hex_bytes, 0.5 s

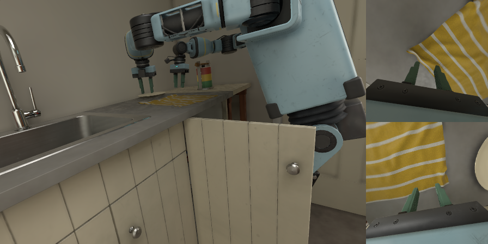R -34 89 1147, -14 98 -10, -76 -4 65, 42. L -196 84 994, -2 99 13, 99 3 -10, 38. Base. Camera 1064, -3 26 96, 99 12 0

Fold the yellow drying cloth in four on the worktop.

7C96007B38278168799587259F87C1746881BBB9EA800800800
